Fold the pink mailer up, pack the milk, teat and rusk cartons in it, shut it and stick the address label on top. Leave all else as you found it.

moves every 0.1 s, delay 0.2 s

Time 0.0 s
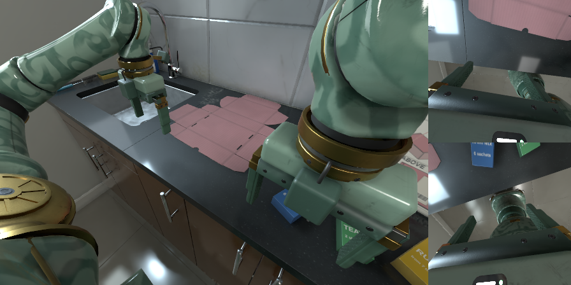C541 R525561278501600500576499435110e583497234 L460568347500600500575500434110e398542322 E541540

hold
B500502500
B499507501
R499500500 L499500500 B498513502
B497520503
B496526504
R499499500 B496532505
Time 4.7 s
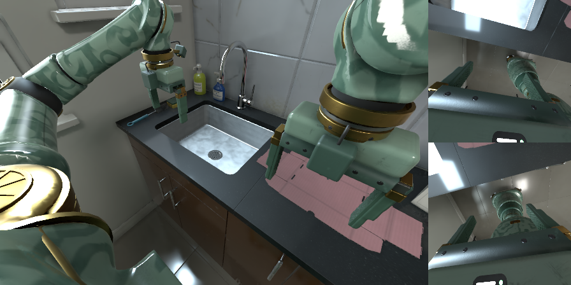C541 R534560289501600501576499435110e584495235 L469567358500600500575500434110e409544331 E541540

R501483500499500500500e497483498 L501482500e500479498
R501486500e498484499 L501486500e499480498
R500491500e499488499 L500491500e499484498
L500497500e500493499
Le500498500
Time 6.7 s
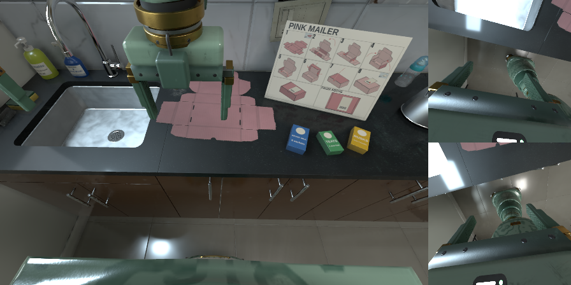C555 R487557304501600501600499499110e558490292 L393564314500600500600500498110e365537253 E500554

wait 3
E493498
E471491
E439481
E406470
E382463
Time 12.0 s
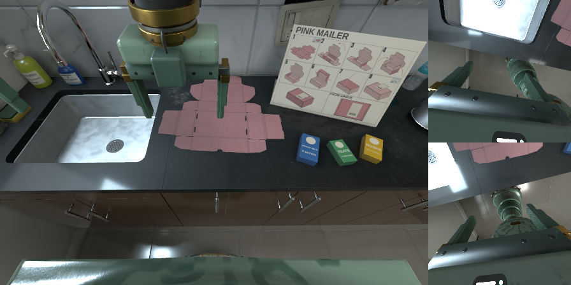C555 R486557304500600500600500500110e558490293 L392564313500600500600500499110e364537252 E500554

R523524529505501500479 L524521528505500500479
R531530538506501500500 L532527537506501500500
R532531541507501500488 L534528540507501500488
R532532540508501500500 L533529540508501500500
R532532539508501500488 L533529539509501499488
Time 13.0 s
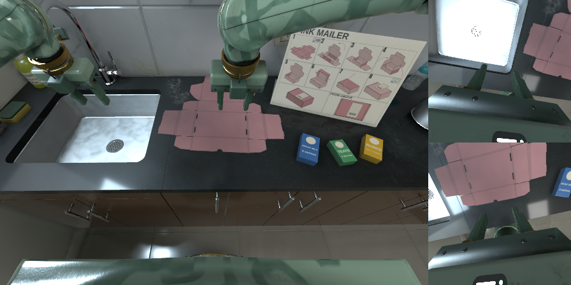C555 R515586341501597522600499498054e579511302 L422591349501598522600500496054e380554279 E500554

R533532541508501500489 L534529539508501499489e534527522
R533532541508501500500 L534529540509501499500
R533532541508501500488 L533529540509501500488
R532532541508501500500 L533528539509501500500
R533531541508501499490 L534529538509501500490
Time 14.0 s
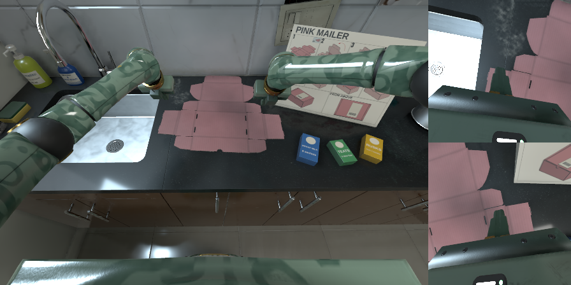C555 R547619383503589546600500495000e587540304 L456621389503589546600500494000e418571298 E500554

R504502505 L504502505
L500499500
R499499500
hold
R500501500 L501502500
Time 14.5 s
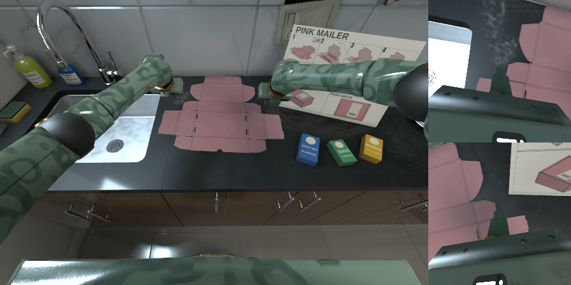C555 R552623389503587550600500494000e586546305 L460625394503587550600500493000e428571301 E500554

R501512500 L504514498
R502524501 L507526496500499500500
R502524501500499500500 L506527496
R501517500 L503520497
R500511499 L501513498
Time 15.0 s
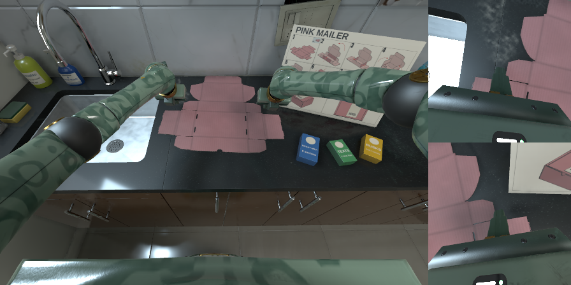C555 R552630389503587550600500494000e584550305 L462632393503587550600500494000e431572301 E500554

R500507499 L500509499
R500503500
hold
hold
R500500500
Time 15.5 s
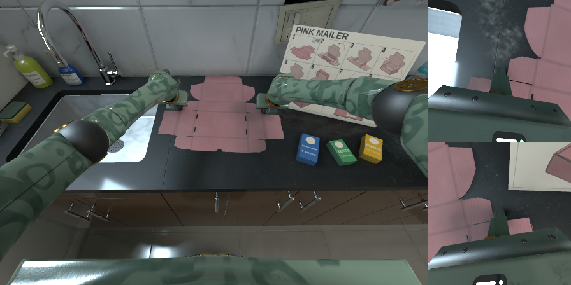C555 R552635389502587550600500495000e582554305 L463637393503587550600500494000e434574300 E500554

B499500500
B491500500
B477500500
B468500500
B469500499
B480500499
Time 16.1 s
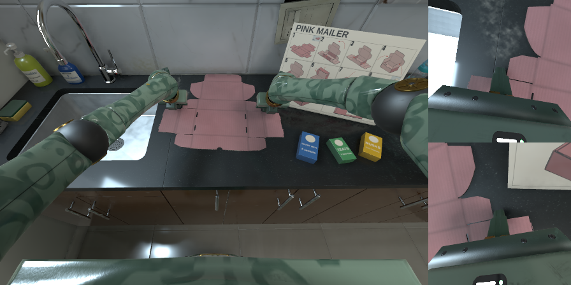C555 R552635389502587550600500495000e582554301 L463637393503586551600500494000e434574297 E500554

hold
hold
hold
hold
R501497505500499500500 L500500500
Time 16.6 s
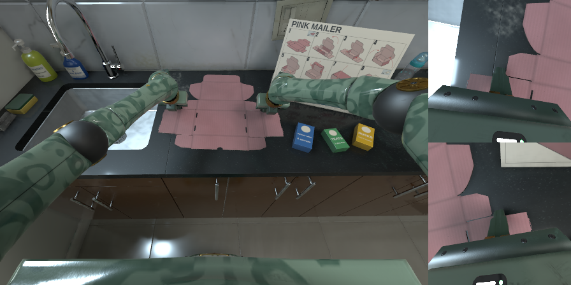C555 R552634389502587550600500495000e582554304 L463637393503587550600500494000e434574300 E500554

R501495510500498500500
R500499508
R499504500 L500500499
R495504492 L499499494500499500500
R492501485 L498499487500498500500
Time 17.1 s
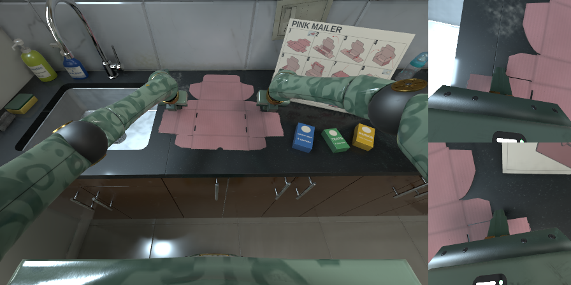C555 R552634392501587550600500497000e580555305 L463637393503587550600500494000e434574300 E500554

R492499479 L497499479
R495499473 L497499473500499500500
R495499469500499500500 L497499468500499500500
R495499467e518488495 L497500464
R495499466 L497501463
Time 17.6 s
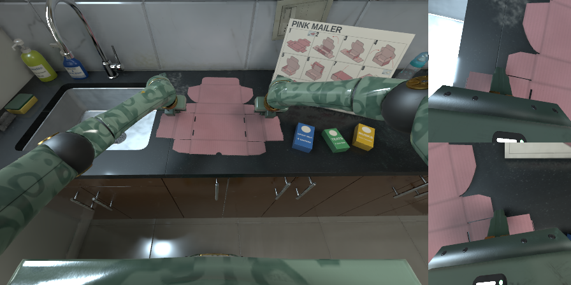C555 R550635382502586550600500497000e589551303 L461637383501586550600500497000e421581293 E500554

R494499465499499501500 L496501463500499500500
R494499466 L497500462
R496499466500499500500 L497500462499499500500e477505483
R496500466500499500500 L496501463
R495500466 L496501463499499500500
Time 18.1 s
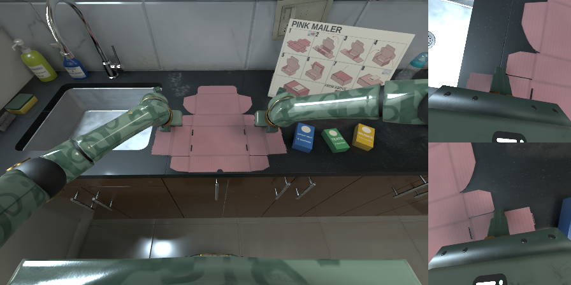C555 R547635364501586550600500498000e598548299 L459636363501586551600500498000e407587283 E500554

R495499466499499500500e510498494 L496501462
R496499467e508498495 L496501463499499500500
R496500472500499500500e506501496 L497501469
R498499479 L497500478498499499500
R501494488 L498490491495496496500
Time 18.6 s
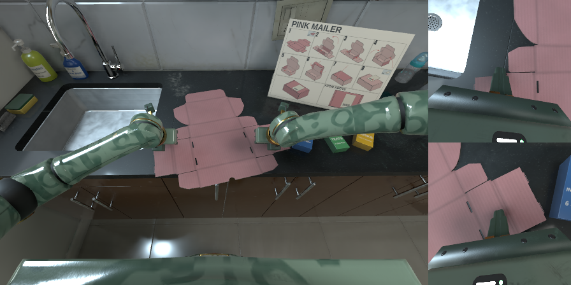C555 R545635346500587550600500500000e603548296 L457636344500586551600500500000e397589273 E500554

R503489495500500500510 L499480501491491492500
R501486495499500500506 L500485506486486486500
R498487493 L500496507482483481500
R494491491499499500507 L499500507480481479500
R490496489499500500511 L500500507480480479500
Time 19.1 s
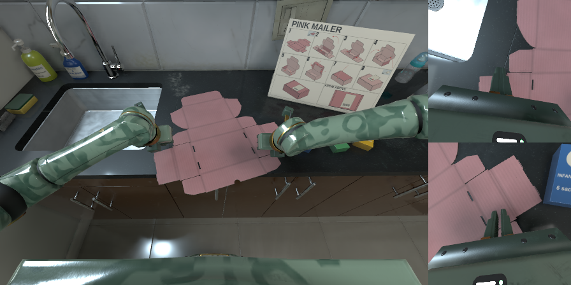C555 R545631340499587550600501500002e606546294 L456631341505592540598489513000e396587275 E500554

R488499488499500500500 L501499507480481480500
R487500487498500500505 L500499508480481480500
R487500487 L500498508481481479500
R487500487498500500505e489499507 L501499508481480479500
R487500487 L501498508480480480500
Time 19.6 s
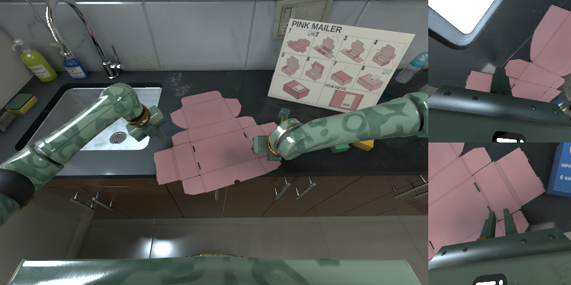C555 R540629334499588548600500501018e603545296 L456631346536593508574467559000e399584280 E500554

R488499487498500500505 L501497509480481480500
R487499487 L500497510481481480500
R487499488499500500505 L500497510481481480500
R487500487498500500500 L500496510481480479500
R488500487498500500505 L500496511481481480500
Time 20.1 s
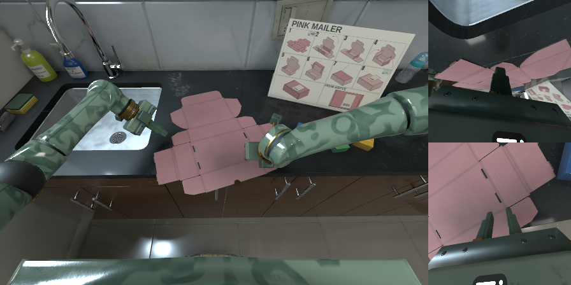C555 R533629327499589545600501501033e598546299 L457630351568573495534475591000e404584283 E500554

R487500487 L499497510484484483500
R487500487498500500506 L500497508487487486500
R488500488 L500499504493492492500
R488499488499500500505 L500499501498497498500
R487499487499500500500
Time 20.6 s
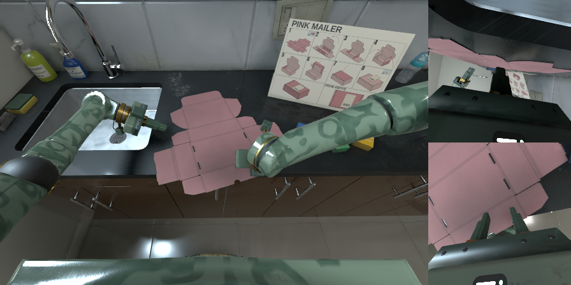C555 R527629321499590543600500501044e593547302 L456629356587549499502498600000e408584286 E500554

R487500487498500500505
R487500487498500500500
R487499487498500500505
R488499487e484498505
R488500487499499500505
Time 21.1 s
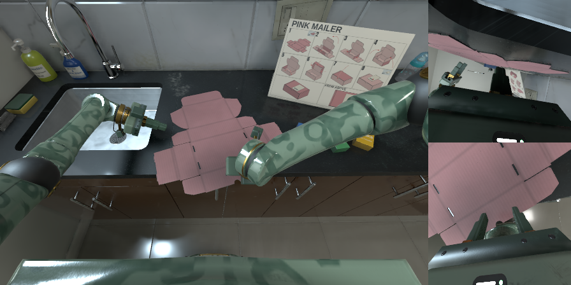C555 R520629314500592540600500500054e586548304 L456629356588547501499500600000e408585285 E500554

R487500487498499500500
R487500488498500500506
R488499488
R488499487498500500505
R487500487
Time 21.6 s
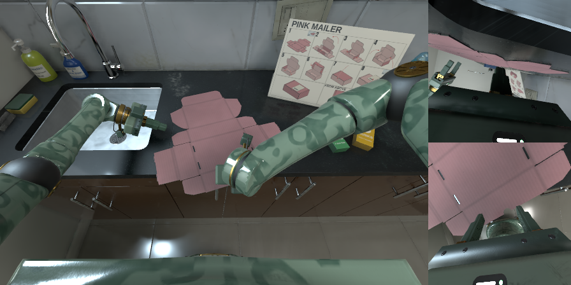C555 R512629307500593537600500501070e576548307 L456629356588547501499500600000e408585285 E500554

R488500488498500500503
R489499489
R491499491499500500500
R495500495
R499500498
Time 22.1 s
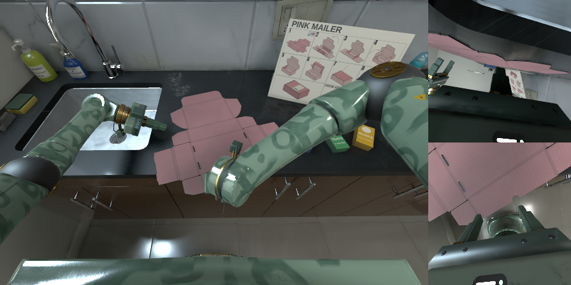C555 R507629301500594535600500501078e569549308 L457629356588547501499500600000e408585285 E500554

hold
hold
R509499515501498500491 L501501496506506508500
R517499532502496500481 L502502492512512517500
R523500541503495501500 L503502491515515522500
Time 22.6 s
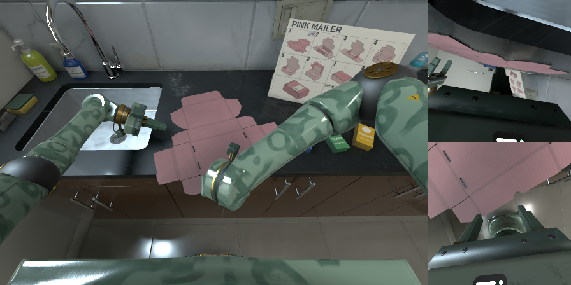C555 R506629300500594534600500501078e570549308 L457629356588548500500499600000e408585285 E500554

R524500543503495501490 L502502490516516523500
R524499543503495501500 L501502490517517523500
R524499543504495500490 L501502491517517523500
R525500544504495500500 L501501492517516524500
R525500544503495501489e520494492 L501501492516516524500
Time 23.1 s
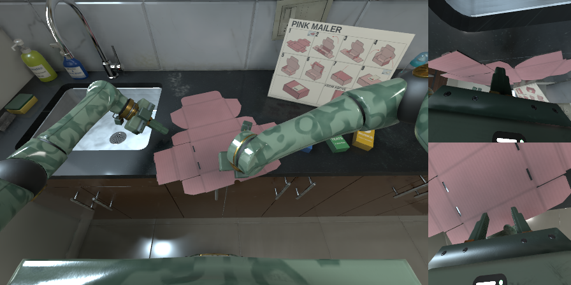C555 R516629320496592538600501509049e585548304 L457630351564577497530478593000e403583283 E500554

R524499543503495501500e519494492 L500500492516517524500
R524499543503494500490e515497493 L501499493516517523500
R524499543503494500500e512499494 L501499494517516523500
R524499544504495501491e508499496 L501499494517516523500
R524500544504495501500 L501498494516516524500
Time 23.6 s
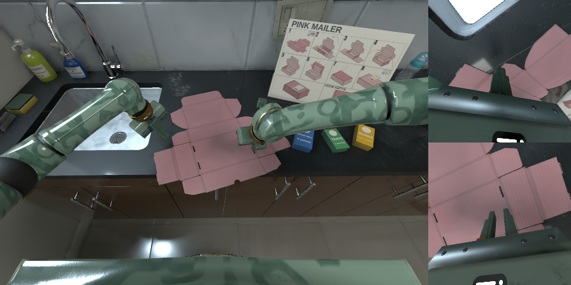C555 R529629344491590542598501519018e596546300 L458631347526596511567474569000e400581283 E500554

R524500543503495500492 L502498494516516524500
R522505539503495500500 L502500495516516523500
R519510533503496501500 L502504495515515521500
R511515519 L501512496509509513500
R503516506 L500517498
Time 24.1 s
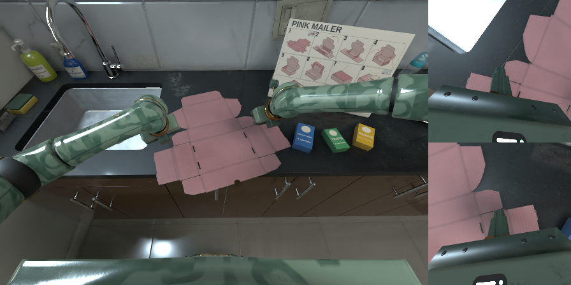C555 R543630370485587547596500530000e597548299 L459630344489590542593495536000e403583283 E500554

R499513500 L500515500
R499509499 L500510499
L500505499
hold
hold
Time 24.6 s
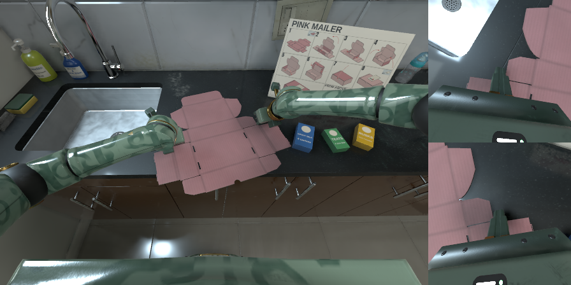C555 R545636374484586548595500531000e596552300 L459637344485587548595500531000e404586282 E500554

R496502489 L500501491
R493502478 L500501483500501500500
R496501465499505500500 L498501485500506500500
R500501456499511500500e516499491 L495501492499511500500
R501501450499515500500 L495501497499515500500
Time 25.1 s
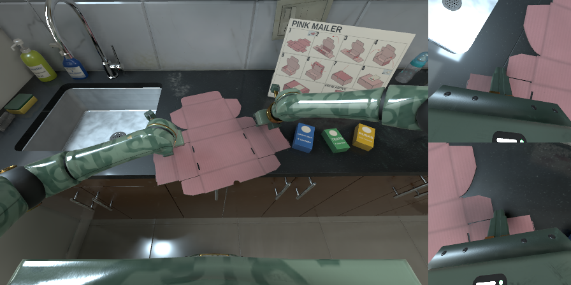C555 R544636368485586548596500530000e599552297 L459637340486586549596500529000e401586279 E500554

R500501447499516500500 L496501499499516500500
R499499453499514500500 L497501500500514500500
R498498463499511501500 L498499500499510498500
R499490479 L499490503496502494500
R501483489499502500510e506489498 L500481506492494490500
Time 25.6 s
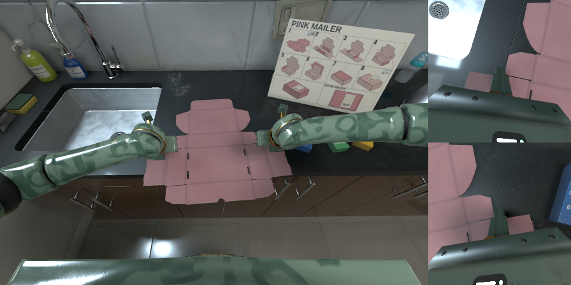C555 R545636344498587550600499504000e607554292 L457637339497587550600501504000e394582277 E500554

R496484488499501500509e501487502 L501485507486487486500
R488489483498500501514e496494504 L501495506482482481500
R479494481 L502500506480481479500
R479498480497500500508 L499500507480480479500
R480499480497500500500 L500499508480480479500
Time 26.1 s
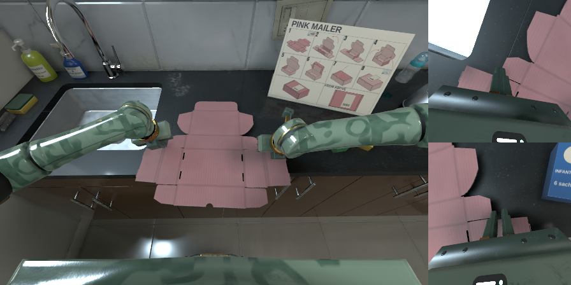C555 R543630336499587549600500501016e607551293 L457632342512595530595480525000e393578280 E500554

R480499480497500500508 L500499507480481479500
R480500480 L501499507480481479500
R480500480498500500508 L501499508480481480500
R480499481497500500500 L501498509481481480500
R480499481497500500508 L501497509481480480500
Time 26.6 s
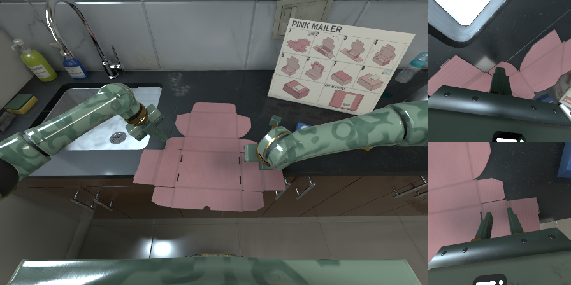C555 R532630325500589545600500501040e599553297 L457632346543590503566466567000e396577283 E500554

R480500480498500500500 L501497509480480479500
R480500480498500500508 L500497510480481479500
R480500480497500500500e478501509 L500496510481481480500
R480500480497500500508 L500496510482481481500
R480499480497500500500 L499497510484483483500
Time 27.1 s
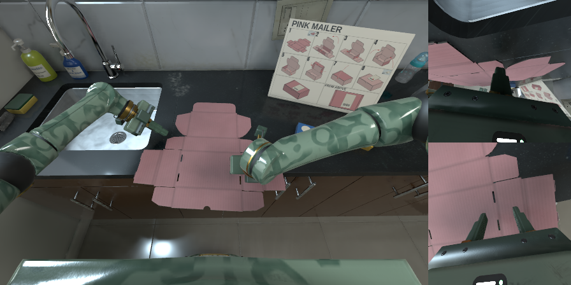C555 R521629314500591540600500501056e589555302 L457631352574567495525480595000e402580285 E500554

R480499480497500500509 L500497508487487486500
R480500481 L500498504493493492500
R481500481498500500505
R483499483498500500500
R486499486498500500500 L500500500500500500500
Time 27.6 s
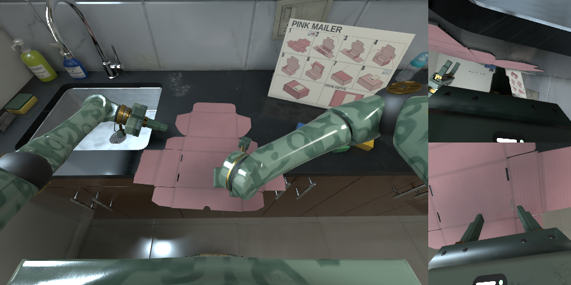C555 R510630304500593536600500500078e576557305 L457629356588547500500500600000e406582286 E500554

R493500492
hold
hold
hold
hold
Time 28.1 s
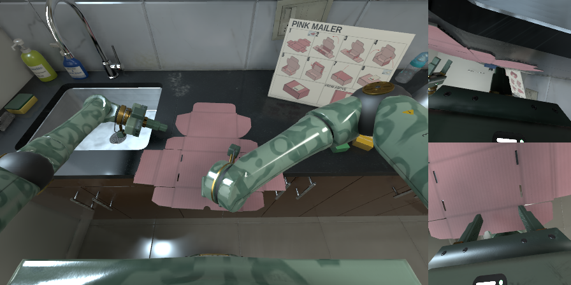C555 R506630299500594534600500500078e571557306 L457630356589547500500500600000e406582287 E500554

hold
R485505494500503500500 L492499501500503500500
R472510490500506500500 L486499501500506501500
R478511493 L489500500
R493511497
R501512499500500501500
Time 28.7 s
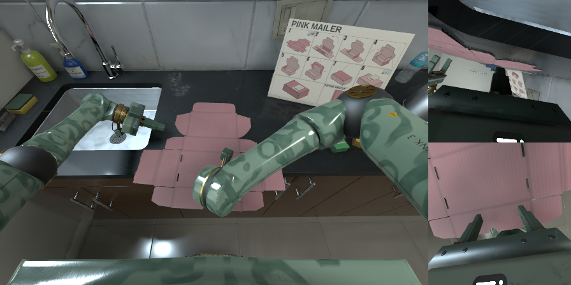C555 R499632296502594534600500495078e561560306 L453629356588547496505500600000e410579290 E500554

R501513500
R500513501
R500513501 L502500500
R501511502 L514504500
R501509502 L529508499
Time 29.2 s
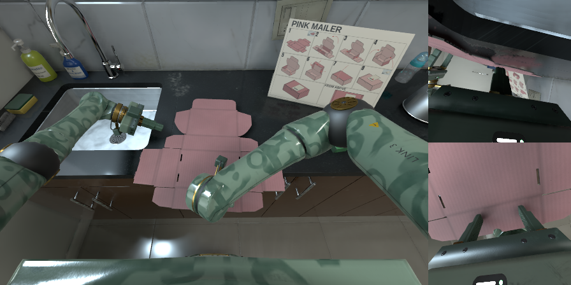C555 R498639297502594534600500495078e562565304 L453630356588547496505500600000e410579291 E500554

R501505501 L537509499
L539508499
L535506499
R500498499 L528503499
R500492498 L516501499
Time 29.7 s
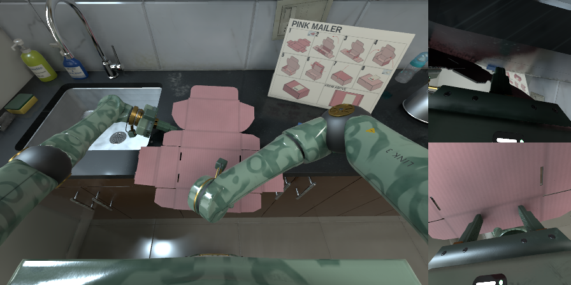C555 R498642297501594534600500495078e562567304 L470634356588547495505500600000e416583290 E500554

R498484499
R494475510504500500500
R489470524508500499500
R483475539511500499500
R480484548514500499500
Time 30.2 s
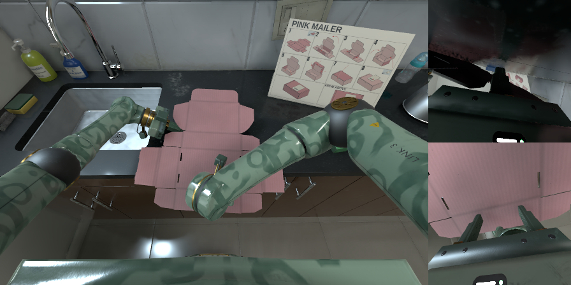C555 R497634300501593538600501495078e560560306 L475634356588547496505500600000e417584290 E500554

R480494551517500499500 L500500500
R483503547519500499500
R490512531516500499500
R496517514510500499500
R499516504505500500500
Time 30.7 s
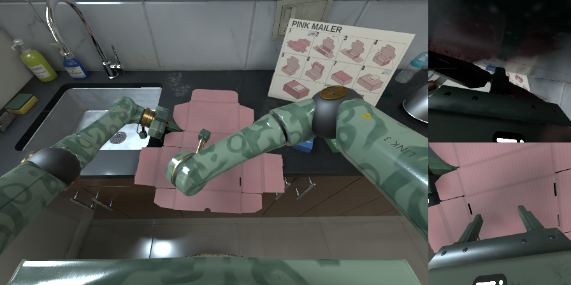C555 R487629322503580559600500495078e552560306 L475634356588547496505500600000e418584290 E500554

R500512501e497505498
R500509500
hold
hold
R501507499 L501490498
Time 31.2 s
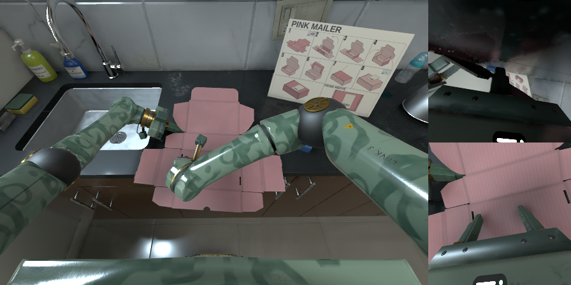C555 R486634327504574568600500494078e549563304 L475635356588547496505500600000e417584291 E500554

L501482494e485504490
R500508499 L501479490e481504487
L502478487e478502487
L503480484e477502486
L503482481
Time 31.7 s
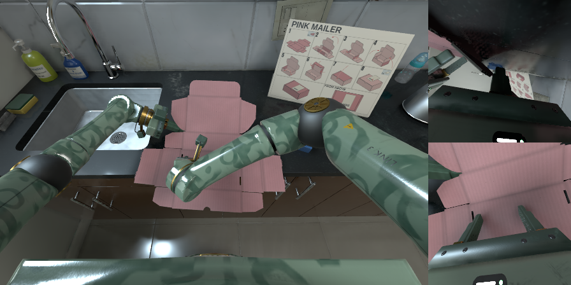C555 R486634327504573568600500494078e549563304 L475630353588548496505500600000e412586287 E500554

L504487478
L505493476
L506500475
R500508499 L506504475
L507506474
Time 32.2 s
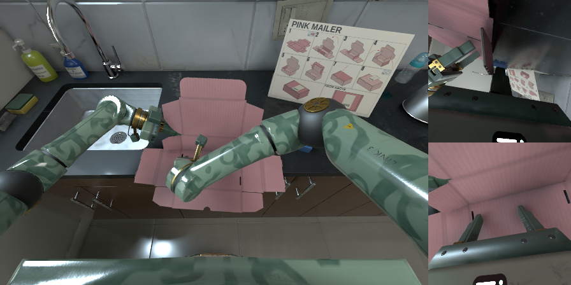C555 R486634327504573568600500494078e549563304 L475623343588548497504499600000e400587278 E500554

L507508474
L506510476
L506512479
L506511483
L503505492498502500500
